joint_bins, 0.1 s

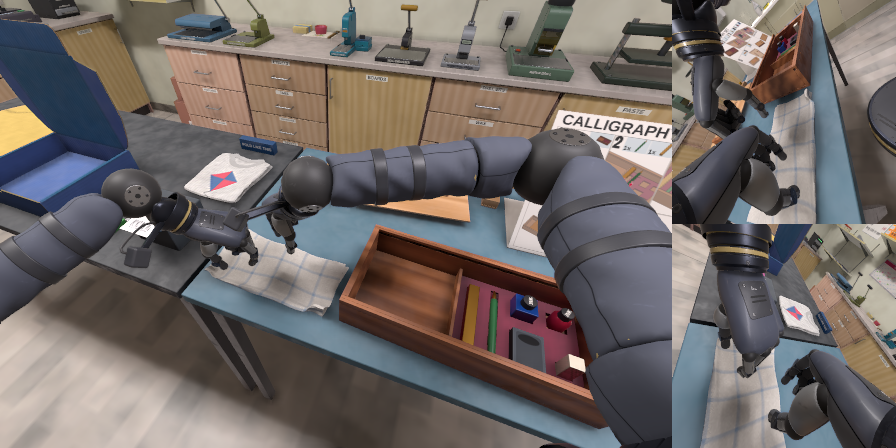R joints 91 24 -95 107 56 -69 68, 529 14 91, -1 -1 -100, 92 38 -1, 24, tips 15 20 124, 15 74 125, 6 44 74, -10 40 66, -21 39 60. L joints 64 43 -64 98 94 -69 -46, 517 112 56, 9 -1 -100, 2 100 0, 24, tips 15 -20 124, 15 -75 125, 6 -44 74, -10 -40 66, -21 -39 59. Torso joints 609. Base. Head -11 45. Camera 130 -15 523, 69 -13 -71, -19 -98 0

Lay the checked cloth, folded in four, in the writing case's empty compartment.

127 129 125 118 142 147 93 65 128 128 128 128 128 128 128 128 128 128 128 128 128 128 128 128 121 127 123 134 121 106 65 128 128 128 128 128 128 128 128 128 128 128 128 128 128 128 129 128 128 128 128 128
